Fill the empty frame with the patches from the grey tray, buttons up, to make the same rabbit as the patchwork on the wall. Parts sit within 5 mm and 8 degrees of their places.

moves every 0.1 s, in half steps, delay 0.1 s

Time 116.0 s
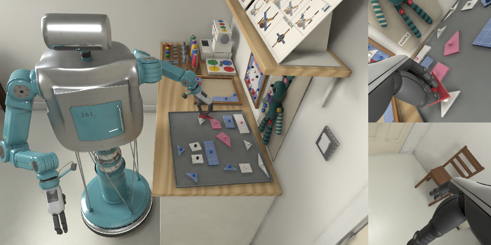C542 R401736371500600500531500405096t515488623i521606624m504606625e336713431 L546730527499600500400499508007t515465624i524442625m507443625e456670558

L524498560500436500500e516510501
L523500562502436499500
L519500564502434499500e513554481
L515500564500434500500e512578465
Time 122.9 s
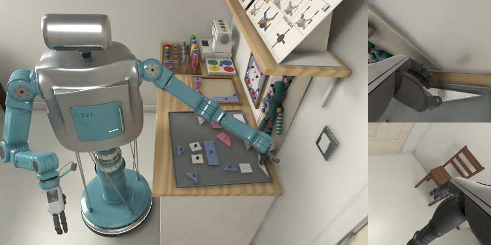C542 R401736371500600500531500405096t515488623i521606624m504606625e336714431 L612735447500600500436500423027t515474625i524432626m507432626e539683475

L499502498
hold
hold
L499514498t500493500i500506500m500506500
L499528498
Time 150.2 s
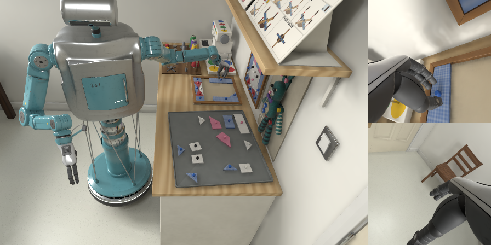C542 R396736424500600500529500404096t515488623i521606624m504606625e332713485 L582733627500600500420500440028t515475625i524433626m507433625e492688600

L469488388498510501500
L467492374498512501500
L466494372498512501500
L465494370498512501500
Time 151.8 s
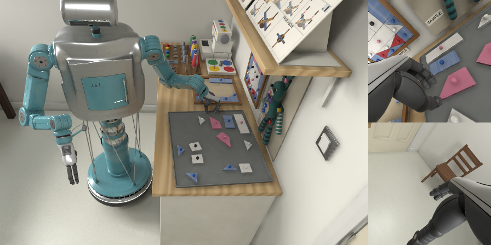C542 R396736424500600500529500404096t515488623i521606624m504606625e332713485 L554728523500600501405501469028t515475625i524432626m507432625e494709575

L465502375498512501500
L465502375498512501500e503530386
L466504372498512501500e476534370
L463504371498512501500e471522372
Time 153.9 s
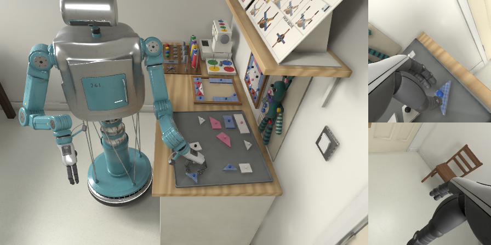C542 R396736424500600500529500404096t515488623i521606624m504606625e332713485 L527735427500600500400500499028t515475625i524432626m507432625e489705497

L500514500t500496500i500504500m500503500
L500528500t500494500i500506500m500505500
L500526500t500494500i500507500m500505500
L500516500t500495500i500507500m500505500
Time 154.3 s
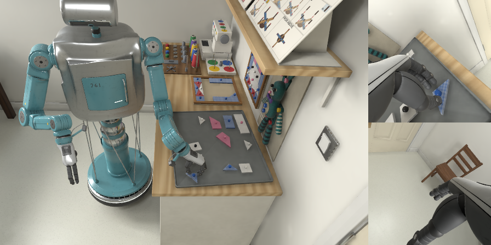C542 R396736424500600500529500404096t515488623i521606624m504606625e332713485 L528738427500600500400500499022t515472625i524435626m507435626e488705498

L500508500t500495500i500507500m500505500
Lt500495500i500507500m500506500
Lt500495500i500507500m500506500
Lt500500499i499503499m500506499
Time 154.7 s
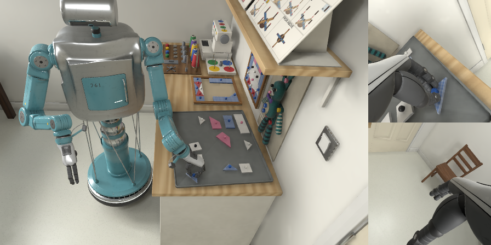C542 R396736424500600500529500404096t515488623i521606624m504606625e332713485 L528740427500600500400500499010t515467625i524443626m507441626e488705498

Lt500497499i499504499m500501499
Lt501492497i499504498m500502498
Lt501490498
Lt501491498
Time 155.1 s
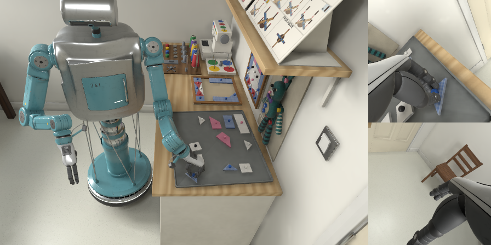C542 R396736424500600500529500404096t515488623i521606624m504606625e332713485 L528740427500600500400500499007t515467625i524446626m507444625e488705498

Lt501493498
Li499504499
hold
hold
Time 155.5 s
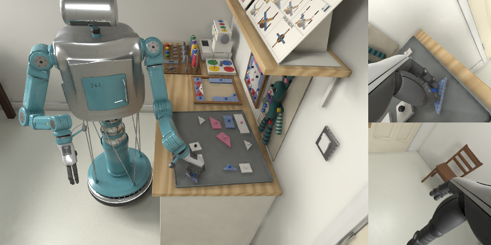C542 R396736424500600500529500404096t515488623i521606624m504606625e332713485 L528740427500600500400500499006t515465624i525446626m507443625e488706498

L500490500
L501476502
L503462507
L506456517
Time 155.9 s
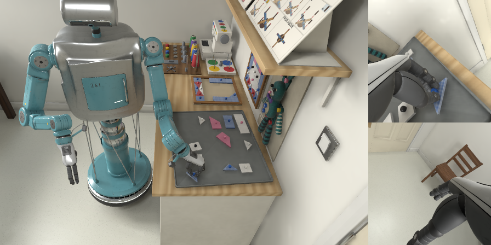C542 R396736424500600500529500404096t515488623i521606624m504606625e332713485 L528738427500600500400500499006t515465624i525446626m507443625e488705498

L514466540
L524480564
L534490590e528530569
L541494609
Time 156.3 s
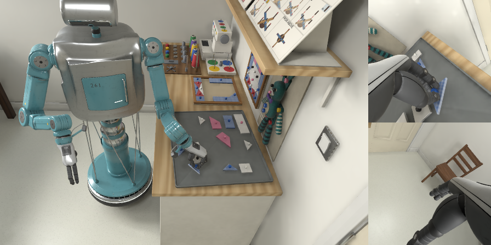C542 R396736424500600500529500404096t515488623i521606624m504606625e332713485 L531731435500600499400500499006t515465624i525446626m507443625e491708503

L545496618
L545498618
L544498616503498501500
L542498617
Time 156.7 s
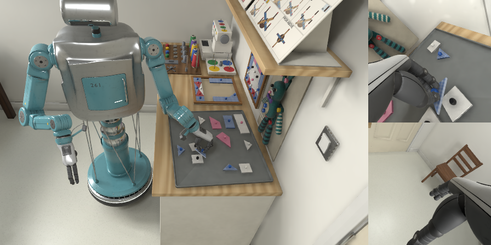C542 R396736424500600500529500404096t515488623i521606624m504606625e332713485 L540730459500600499400500499006t515465624i525446626m507443625e496714522

L544498616
L544498616e510500600
L544498616e503496600
L544498616e495492597
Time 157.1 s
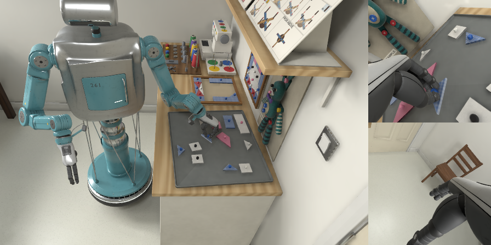C542 R396736424500600500529500404096t515488623i521606624m504606625e332713485 L549730484500600500400500498006t515465624i525446626m507443625e498716543

L544500616e488488592
L542500617
L542500617
L545500618500498500500
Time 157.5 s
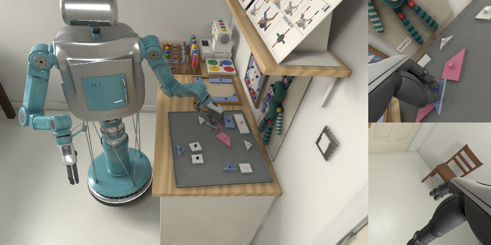C542 R396736424500600500529500404096t515488623i521606624m504606625e332713485 L558729508500600500400500498006t515465624i525447626m507442625e496713562

L545500618
L545500618
L542500617
L542502617e484470554
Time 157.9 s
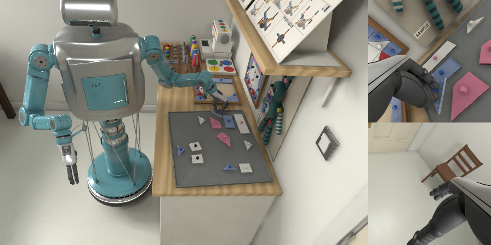C542 R396736424500600500529500404096t515488623i521606624m504606625e332713485 L567729533499600500400499498005t515465624i525447626m507442625e491709576

L544502616e489468552
L545500618
L545500618
L542502617502498499500
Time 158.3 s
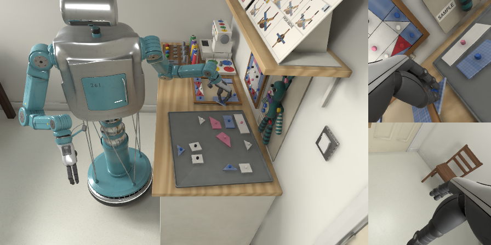C542 R396736424500600500529500404096t515488623i521606624m504606625e332713485 L576730558499600500400499498005t515465624i525447626m507442625e489702587

L542502617
L544502616
L544502616
L544502616
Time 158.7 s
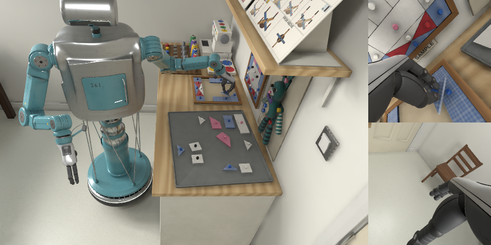C542 R396736424500600500529500404096t515488623i521606624m504606625e332713485 L586730583499600500400499497005t515465624i525447626m507442625e492695593

L543502619
L541504615t502494499m499504499
L535506598501498497500
L528508578
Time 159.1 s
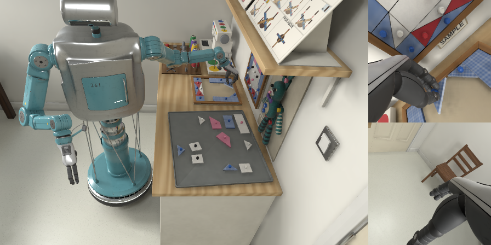C542 R396736424500600500529500404096t515488623i521606624m504606625e332713485 L595730608499600500400499497005t515465624i525447626m507442625e501687597

L517514550
L510518526
L504514509
L501506502t499494498
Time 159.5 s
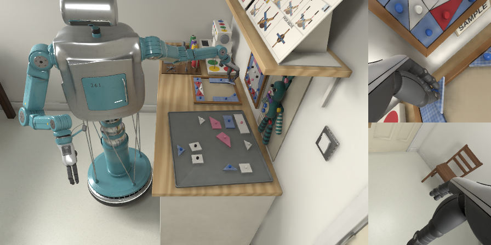C542 R396736424500600500529500404096t515488623i521606624m504606625e332713485 L599733620500600500400500496005t516465625i525447626m506443625e508682596

hold
hold
L499500498500518500500
L499502498500532500500
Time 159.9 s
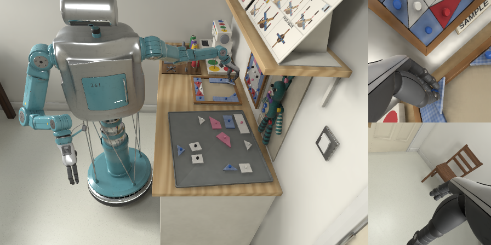C542 R396736424500600500529500404096t515488623i521606624m504606625e332713485 L599734620500600500400500496005t515465625i525447626m506443626e508682596

L500508500500526500500
L500516500
L501520497
L500520500
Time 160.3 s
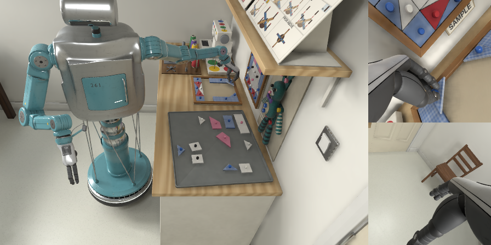C542 R396736424500600500529500404096t515488623i521606624m504606625e332713485 L599735620500600500401500512005t515465624i525447626m506443626e512680595

L502516504
L504510505
L504506503
L501504502
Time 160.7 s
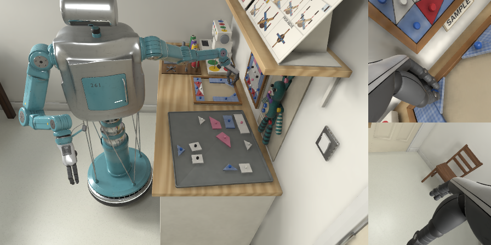C542 R396736424500600500529500404096t515488623i521606624m504606625e332713485 L600739620500600500401500512005t516465624i525447626m506443626e514680593

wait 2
Lt499497499i499502499m500502499
L500502500t500499500i500499500m500500501
Lt500501500m500499500
Lt500502500i500498500m500498500
Lt500502500i500498500m500497499
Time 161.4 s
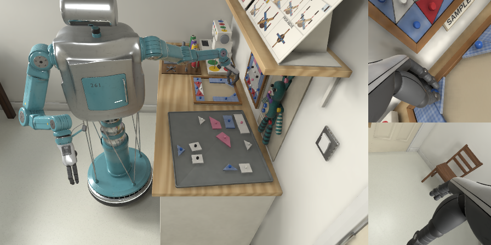C542 R396736424500600500529500404096t515488623i521606624m504606625e332713485 L600739620500600500401500512007t516466625i525445626m506442626e514680593

L500498500t500503500i500497500m500497500
L500480500t500508500i500488500m500492500
L501462497i499488500m500492500
L496458478t500505500
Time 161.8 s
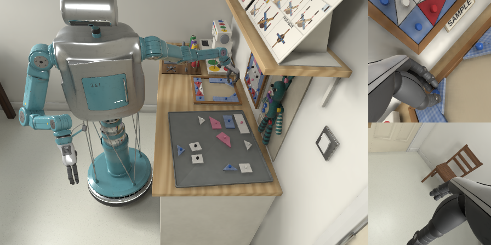C542 R396736424500600500529500404096t515488623i521606624m504606625e332713485 L600736620500600500401500512019t515471625i525438626m506436626e513680594

L489468454
L482480420
L478486393499502503500
L474490380
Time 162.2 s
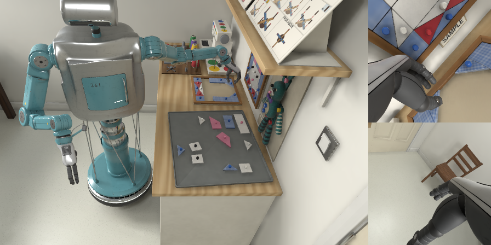C542 R396736424500600500529500404096t515488623i521606624m504606625e332713485 L597730608500600500401500512028t515475625i524432626m506432626e505683597

L473492378500504500500
L473494378
L475494377
L475496377498502501500e493534472
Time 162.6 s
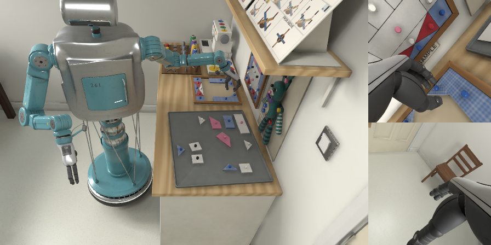C542 R396736424500600500529500404096t515488623i521606624m504606625e332713485 L591729582500600501401500514028t515475625i524432626m506432626e498691595

L476498379
L474498380498502501500
L474500380498502501500
L474500380
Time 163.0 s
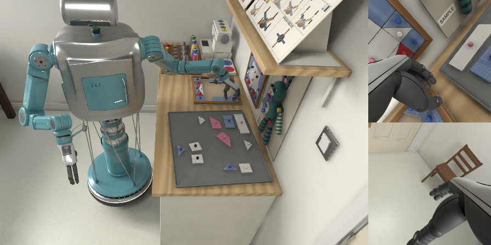C542 R396736424500600500529500404096t515488623i521606624m504606625e332713485 L586728557500600501401500515028t515475625i524432626m506432626e498697589

L474502380498502501500
L474502380500504500500
L474504380
L474506380
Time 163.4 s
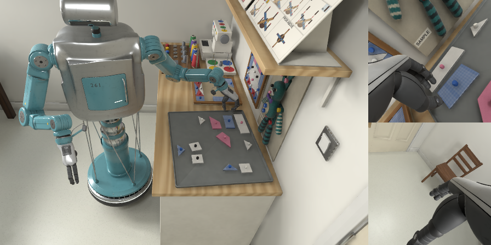C542 R396736424500600500529500404096t515488623i521606624m504606625e332713485 L580729531500600501401500517028t515475625i524432626m506432626e502702580

L476506379498502501500
L476508379
L476510383
L477516400500502500500
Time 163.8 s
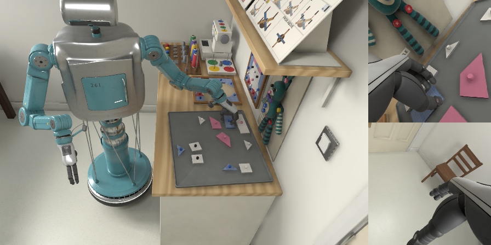C542 R396736424500600500529500404096t515488623i521606624m504606625e332713485 L575730505500600500402500517028t515475625i524432626m506432626e509706567

L482522420
L489524450
L494520474498502501500
L497512493
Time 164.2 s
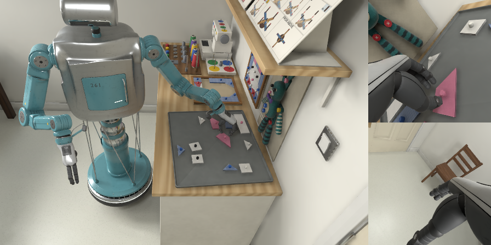C542 R396736424500600500529500404096t515488623i521606624m504606625e332713485 L572735491500600501402500518028t515475625i524432626m506432626e511708555

L499504498
Le504496505
hold
hold
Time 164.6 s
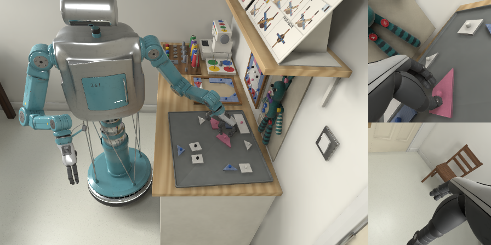C542 R396736424500600500529500404096t515488623i521606624m504606625e332713485 L572735490500600500402500519028t515475625i524432626m506432626e511708555

hold
L500516500t500493500i500507500m500506500
L499528503
L499526503i500508500m500506500
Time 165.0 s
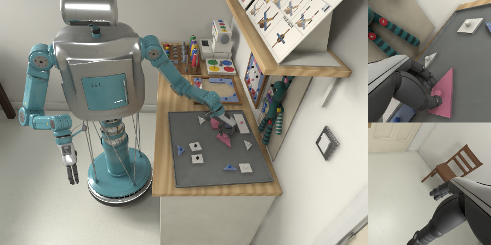C542 R396736424500600500529500404096t515488623i521606624m504606625e332713485 L572738490500600500402500519022t515472625i524435626m506435626e511708555

L500516500t500495499i500508499m500506499
Lt500495500i500507500m500506500
Li500507500m500505500
Lt500501500i500501499m500505500
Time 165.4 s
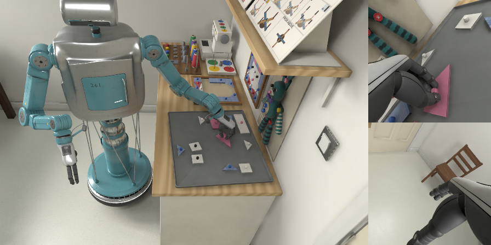C542 R396736424500600500529500404096t515488623i521606624m504606625e332713485 L572740490500600500402500519009t515466625i524443626m506442625e510709556

Lm500506500
Lt500495498i499505498m500501499
Lt500491498i499506499
Lt500492499
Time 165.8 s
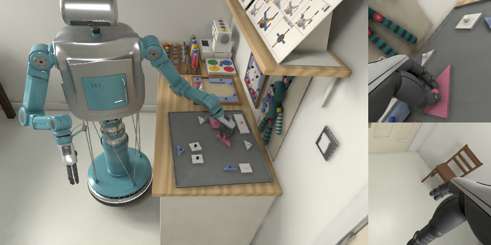C542 R396736424500600500529500404096t515488623i521606624m504606625e332713485 L572740490500600500402500519007t515467624i524445625m506445626e510709556

Li499504499m500501499
L500490500
L501476502
L502462508500498500500
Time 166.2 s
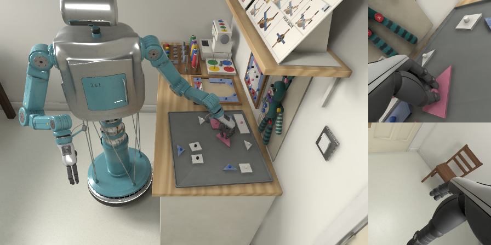C542 R396736424500600500529500404096t515488623i521606624m504606625e332713485 L572739490500600500402500519006t514466625i524446626m506443625e510709556

L502456519500496500500
L504464542500492500500
L508478567500486500500
L512488596500480500500t502494498i499505499
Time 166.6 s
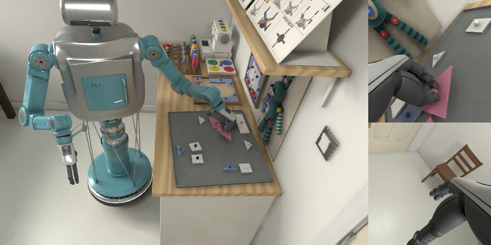C542 R396736424500600500529500404096t515488623i521606624m504606625e332713485 L572731497500600500401500515006t514466625i524446626m506443625e511708557

L515492615500476500500
L514496624502476499500m500503499
L513498626502476499500t502493498i498506498e464492559
L515496626502474499500e467490556
